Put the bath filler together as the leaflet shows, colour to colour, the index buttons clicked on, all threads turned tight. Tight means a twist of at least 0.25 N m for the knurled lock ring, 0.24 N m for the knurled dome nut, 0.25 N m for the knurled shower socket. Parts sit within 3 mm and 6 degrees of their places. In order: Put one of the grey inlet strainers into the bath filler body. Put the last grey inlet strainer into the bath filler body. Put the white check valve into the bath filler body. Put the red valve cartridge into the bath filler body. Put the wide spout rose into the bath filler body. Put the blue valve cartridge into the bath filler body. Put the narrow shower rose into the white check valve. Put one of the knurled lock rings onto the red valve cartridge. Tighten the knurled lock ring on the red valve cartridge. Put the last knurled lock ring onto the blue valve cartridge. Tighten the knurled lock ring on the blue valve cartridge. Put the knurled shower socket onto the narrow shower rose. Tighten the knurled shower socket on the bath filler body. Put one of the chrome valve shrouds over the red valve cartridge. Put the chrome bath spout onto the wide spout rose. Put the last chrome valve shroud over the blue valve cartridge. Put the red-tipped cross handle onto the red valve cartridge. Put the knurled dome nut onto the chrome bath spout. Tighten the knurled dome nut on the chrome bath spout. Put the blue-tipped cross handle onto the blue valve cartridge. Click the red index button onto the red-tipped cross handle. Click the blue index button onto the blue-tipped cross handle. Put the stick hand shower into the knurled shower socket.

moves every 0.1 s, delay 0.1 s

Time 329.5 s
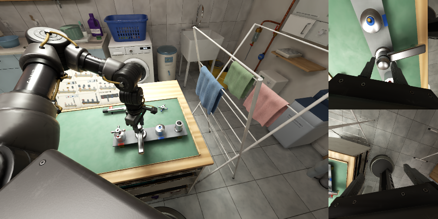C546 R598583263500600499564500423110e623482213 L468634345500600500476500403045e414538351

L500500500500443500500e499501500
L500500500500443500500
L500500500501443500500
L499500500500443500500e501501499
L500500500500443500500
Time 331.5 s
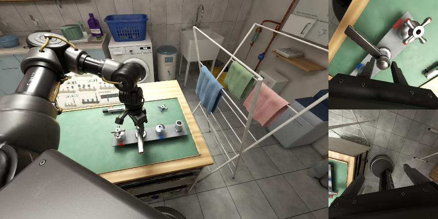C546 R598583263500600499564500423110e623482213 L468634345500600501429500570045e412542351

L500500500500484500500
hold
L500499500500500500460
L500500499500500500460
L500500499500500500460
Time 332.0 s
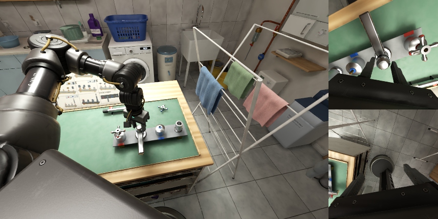C546 R598583263500600499564500423110e623482214 L468635345500600500409500542044e412542351

L500500500500500500490
L500500500500502500490
L500500500500519500490
L500500500500541500500
L500500500500554500500e501496500
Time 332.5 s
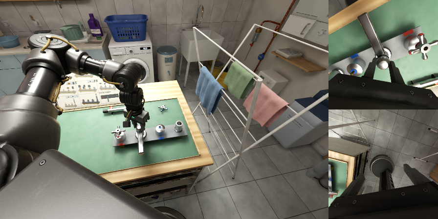C546 R598583263500600500564500423110e623482214 L468635345500600500414500551035e413543351

L500500500500556500500
L499500500500557500500
L499500500500557500500
L499500500500557500500e503497499
L499500500500556500500
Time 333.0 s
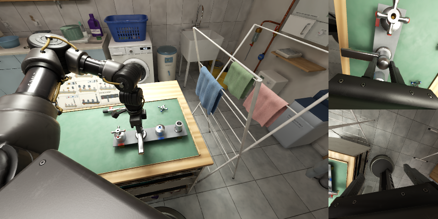C546 R598584263500600499564500423110e623482214 L468635345500600500498500600034e412542351

L499500500500557500500
L499500500500557500500
L500500500501557500500e503497500
L500500501501557500500
L500500501500556500500
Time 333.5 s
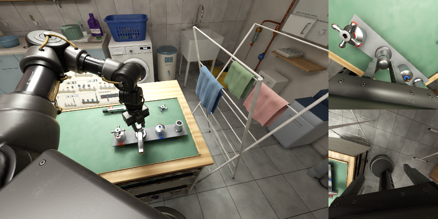C546 R598582263500600499564500423110e623482213 L468634345500600500586500552035e413540351

L500500501500557500500e502498500
L500500501501557500500
L500500501501557500500
L500500501500557500500e502498500
L500500501500557500500
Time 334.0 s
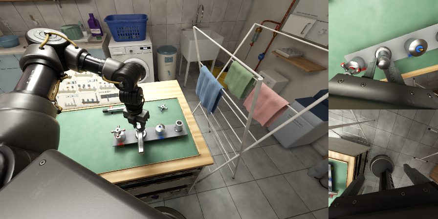C546 R598582263500600500564500423110e623482213 L468634345500600500588500453034e413539351

L500500500500557500500
L500500500500557500500e502497500
L500500500500557500500
L500500500500557500500
L500500500500558500500
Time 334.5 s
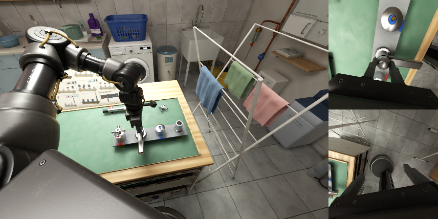C546 R598583263500600499564500423110e623482213 L468634345500600500504500400034e414538351

L500500500500557500500e501497500
L500500500500557500500
L500500500500557500500
L500500500500556500500e501498500
L500500500500555500500
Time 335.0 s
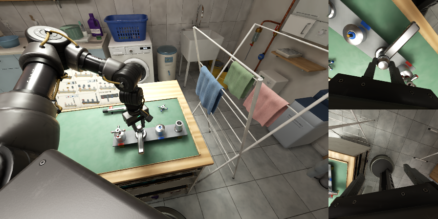C546 R598583263500600499564500423110e623482213 L468634345500600500415500448034e414538351

L500500500500539500500
hold
L500500500500503500500
hold
L500500500500500500510
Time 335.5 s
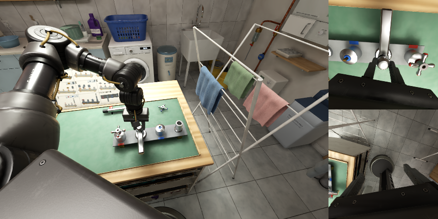C546 R598583263500600499564500423110e623482213 L468634345500600500400500499034e414538351

hold
hold
hold
L500500499500499500500
L500500499500481500500
L500500500500459500500e500499500
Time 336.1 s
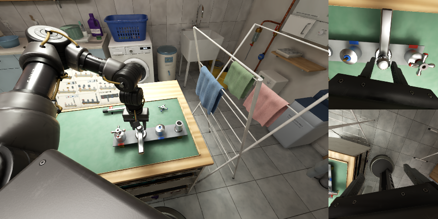C546 R598583263500600499564500423110e623482213 L468634345500600500400500499044e414538351

L500500500500446500500
L500500500500444500500
L500500500500443500500e498501500
L500500500500444500500
L500500500500443500500
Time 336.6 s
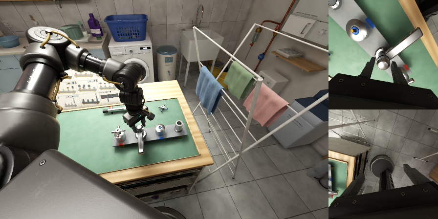C546 R598583263500600499564500423110e623482213 L468634345500600500439500421044e414538351

L500500500500443500500e499501500
L500500500500443500500
L500500500501444500500
L500500500501444500500e500501500
L500499500500443500500
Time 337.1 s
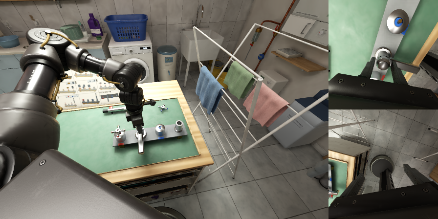C546 R598583263500600500564500423110e623482213 L468634345500600500538500407044e414539351

L500499499500443500500
L500500500500443500500e500501500
L500500500500444500500
L500500500500443500500
L500500500500443500500e500501500
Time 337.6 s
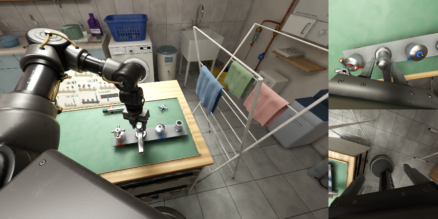C546 R598582263500600499564500423110e623482213 L468634345500600500599500486044e414539351

L500500500500443500500
L500500500500443500500
L500500499500443500500e498501501
L500500500500443500500
L500500500500443500500
